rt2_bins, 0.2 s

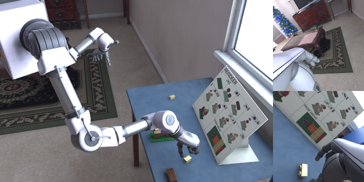R 426 -574 800, -7 -19 -98, 83 -55 5, 30, tips 15 15 125, 23 77 126, 5 44 74, -11 40 66, -27 37 59. L 520 273 865, 13 1 -99, 4 -100 0, 96, tips 15 12 123, 26 -105 124, 5 -106 125, -16 -106 122, -40 -102 103. Base. Camera -181 -999 1664, 49 64 -59, 79 -61 -2

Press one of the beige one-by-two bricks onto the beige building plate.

0 130 127 126 99 138 153 175 128 128 128 128 128 128 128 128 128 128 128 128 128 128 128 128 128 128 128 128 128 0 128 128 128 128 128 128 128 128 128 128 128 128 128 128 128 128 128 128
